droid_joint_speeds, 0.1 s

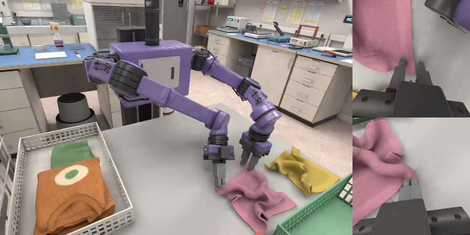R joints 103 -1 57 84 -86 -91 133, 581 -7 801, 59 -32 -74, -31 -94 16, 3. L joints 65 33 115 84 -69 -118 -6, 563 148 797, 0 -7 -100, -100 2 0, 25. Torso joints 646. Base. Camera 891 -393 1319, -72 47 -51, 51 86 5

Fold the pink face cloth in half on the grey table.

[0.00, 0.00, 0.00, 0.00, 0.00, 0.00, 0.00, 0.95, 0.10, -0.05, -0.02, -0.11, 0.13, -0.09, 0.01, 0.63, 0.000, 0.000, 0.000, 0.00]
